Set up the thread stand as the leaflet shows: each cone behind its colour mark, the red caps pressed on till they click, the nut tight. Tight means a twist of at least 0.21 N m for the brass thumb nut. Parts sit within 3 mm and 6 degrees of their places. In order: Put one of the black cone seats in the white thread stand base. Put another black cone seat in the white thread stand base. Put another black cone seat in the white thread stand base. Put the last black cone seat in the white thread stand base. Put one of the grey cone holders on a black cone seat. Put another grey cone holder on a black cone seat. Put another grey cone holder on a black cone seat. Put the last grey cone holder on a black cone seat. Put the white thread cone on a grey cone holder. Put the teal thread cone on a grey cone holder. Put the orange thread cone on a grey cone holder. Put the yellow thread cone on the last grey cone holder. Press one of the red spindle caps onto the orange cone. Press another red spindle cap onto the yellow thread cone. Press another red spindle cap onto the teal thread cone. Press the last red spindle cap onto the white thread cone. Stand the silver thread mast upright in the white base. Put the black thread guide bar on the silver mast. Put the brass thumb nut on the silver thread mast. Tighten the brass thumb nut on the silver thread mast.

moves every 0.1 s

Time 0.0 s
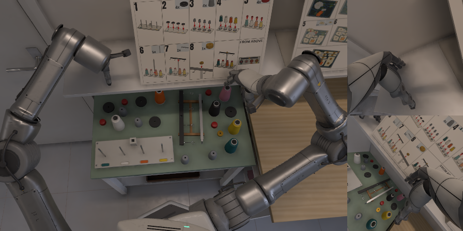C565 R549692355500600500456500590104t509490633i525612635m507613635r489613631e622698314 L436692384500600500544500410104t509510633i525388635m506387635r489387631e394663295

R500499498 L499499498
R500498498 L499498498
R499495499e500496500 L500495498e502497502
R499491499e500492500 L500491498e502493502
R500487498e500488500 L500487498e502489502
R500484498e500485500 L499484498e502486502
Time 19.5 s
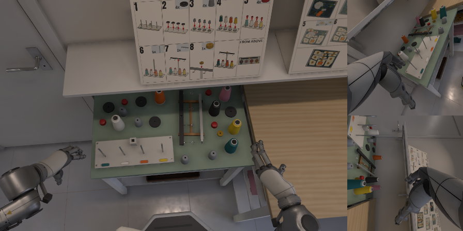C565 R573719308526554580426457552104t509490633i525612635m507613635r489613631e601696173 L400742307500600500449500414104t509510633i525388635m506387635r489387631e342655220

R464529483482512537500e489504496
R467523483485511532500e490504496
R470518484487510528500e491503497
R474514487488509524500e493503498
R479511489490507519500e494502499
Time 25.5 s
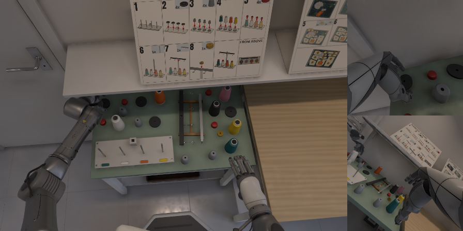C565 R551734298495584555478446581104t509490633i525612635m507613635r489613631e592699170 L413778395533594508525500403042t512489630i516409631m506453580r489457572e396705282

L492502507
L496502502
hold
hold
hold
hold
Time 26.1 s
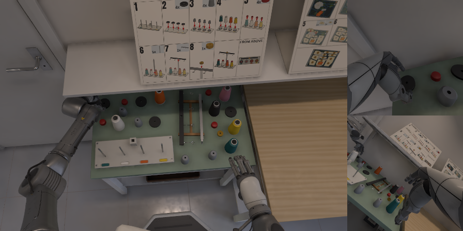C565 R551734298495584555478446581104t509490633i525612635m507613635r489613631e592699170 L412779397533594508525500403042t512489630i516409631m506453580r489457572e396703285

L501499500
L502499500
R500499499
hold
hold
L500505499
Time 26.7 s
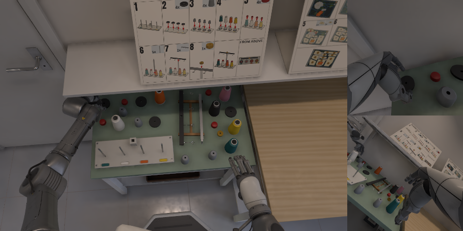C565 R550734298495584555478446581104t509490633i525612635m507613635r489613631e592699170 L412779397533594508525500403042t512489630i516409631m506453580r489457572e397703285

L500511499
L500512499
L500510499t501498498i500502498
L501506499t501495495i500506495
L500503499t502492492i500508492
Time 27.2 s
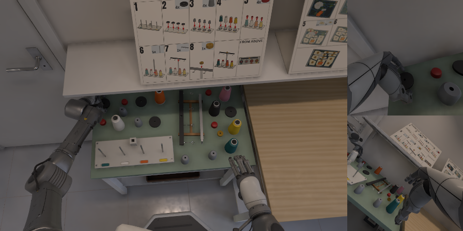C565 R551734298495584555478446581104t509490633i525612635m507613635r489613631e592699170 L412785397533594508525500403037t513486628i517412629m506453580r489457572e401703287

L500502499t502491494i500509494
Lt502491497i501509497
L500500499t501493500i500504500
Lt499500504i501505499m500500499r500500499
Lt499495502i501509497m500500497r500500497
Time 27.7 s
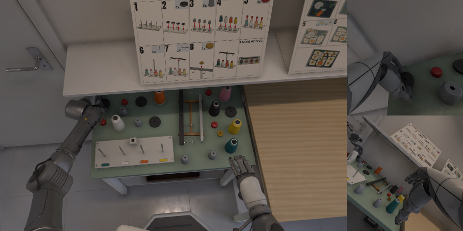C565 R551733298495584555478446581104t509490633i525612635m507613635r489613631e592699170 L412786397533594508525500403029t514480624i516418624m506453580r489457571e401703287

Lt500491501i502513496m500500496
Lt500489499r500500497
Lt501488497i502513497m500500497r500500497
Lt501488497m500500497r500500497
Lt501488497m501500497r500500497
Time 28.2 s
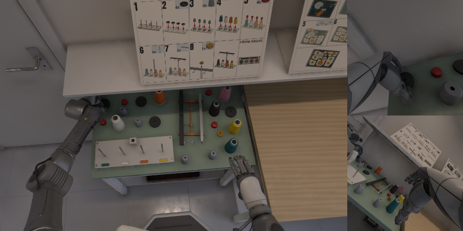C565 R551734298495584555478446581104t509490633i525612635m507613635r489613631e592699170 L412785397533594508525500403029t514481625i517419624m506453575r489456566e401703288

Lt501489498m501500497r500499497
L501500499t501489498m500500497r500499497
L501498499t501488498m500500497r500499497
L500497499t501488498m500500497
L500496499t501488498m500499497r500499498
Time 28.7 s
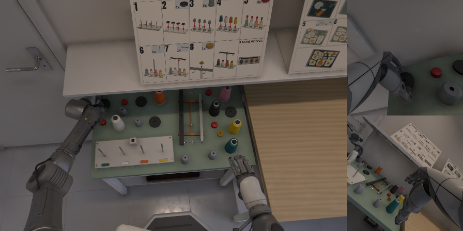C565 R551734298495584555478446581104t509490633i525612635m507613635r489613631e592699170 L412785397533594508525500403029t514481625i517420624m507453570r489455562e401703287

L500494499t501488497e494499498
L500491498t501487497m500499499r500498499e491499496
L501486493t501487497e487501489
L502481486t501487497
L501476474t501487497
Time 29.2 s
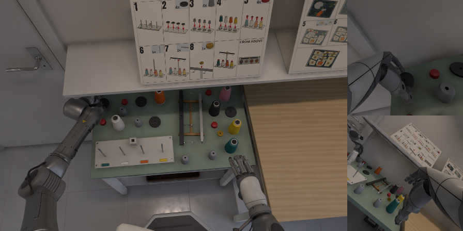C565 R551734298495584555478446581104t509490633i525612635m507613635r489613631e592699170 L412779394533594508525500403029t514482625i517420624m507452568r489453560e395704282

L502471463
L504470456500501499500
L505470453
L506471453
L507472453
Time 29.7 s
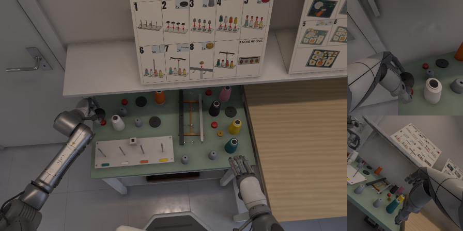C565 R550733298495584555478446581104t509490633i525612635m507613635r489613631e592699171 L414763372532594509525501403029t514481624i517420624m507452568r489453560e379707258

L508473452e478494461
L508474451499500499500e480493462
L509476450e484494461
L510478450e487495461
L510483451e490495462
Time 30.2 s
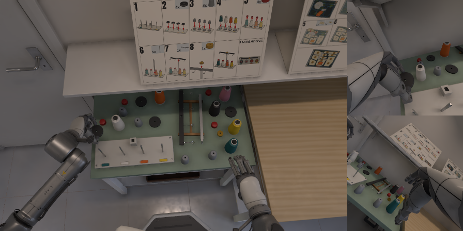C565 R550734298495584555478446581104t509490633i525612635m507613635r489613631e593699171 L418750345533594510526501403029t514481624i517420624m507452568r489453560e370705235

L510490455e494496464
L508500468e499499473
L505508481e502501483
L502508491e502501492
Le500500498
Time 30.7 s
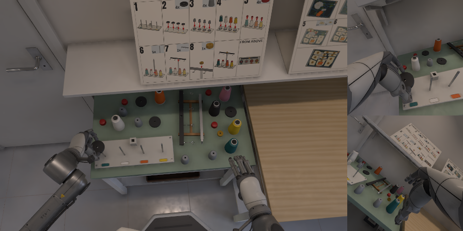C565 R550733297495584555478446581104t509490633i525612635m507613635r489613631e592699171 L421749331533594509525500403029t514481624i517420624m507452568r489453560e370705223

hold
hold
hold
L501504500499500500500
L501509500
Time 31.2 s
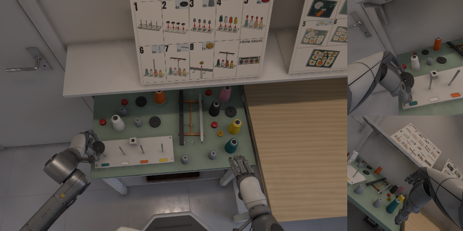C565 R550733298495584555478446581104t509490633i525612635m507613635r489613631e593699171 L421751331533594508525499403029t514481624i517420624m507452568r489453560e370705223

L500510500
L500508500
L500504499
L501501499
Li501512497
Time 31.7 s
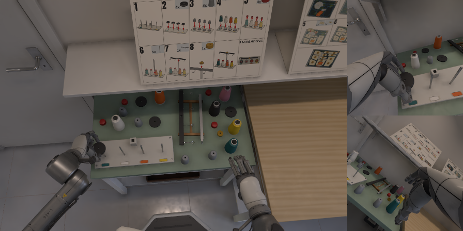C565 R550733298495584555478446581104t509490633i525612635m507613635r489613631e593699171 L420754331533594508525499403029t514481624i517420624m507452568r489453560e371707223

hold
L500500499
L500507499
L500516500
L501525500
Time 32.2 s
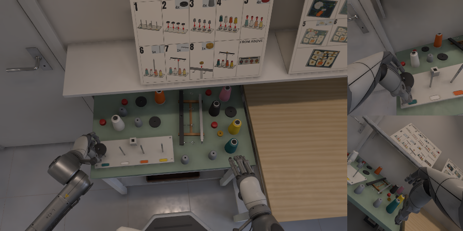C565 R550733298496584555478446581104t509490633i525612635m507613635r489613631e593699171 L420759331534594507525499403029t514481624i516419624m507452568r489453560e372708222

L501532499500500501500
L500536499
L500536500e513510499
L500531500
L500524499
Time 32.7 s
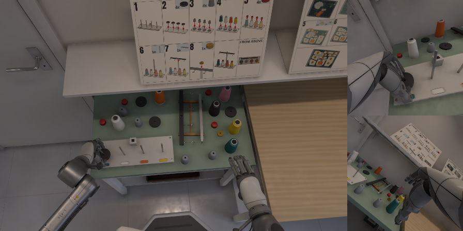C565 R550733298495584555478446581104t509490633i525612635m507613635r489613631e593699171 L420776331533594507525499403029t514481624i516420625m507452568r489453560e379713221

L500517499t503487496i502513496
L500512499t502490498i501510498
Lt500497499i500503499
L500499500t500500501i500499500
L500498500t500501502
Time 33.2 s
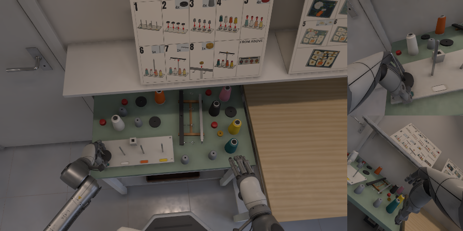C565 R551733298495584555478446581104t509490633i525612635m507613635r489613631e593699171 L420782331533594507525499403029t514481624i516419625m507452568r489453560e382715221

L500496500i500499500
Lt500502502i500498500
Lt499503502i499494502m500501504r500502503
Lt498508505i500492505m500501506r500501505
Lt499506504i500495505m500500506r500501506
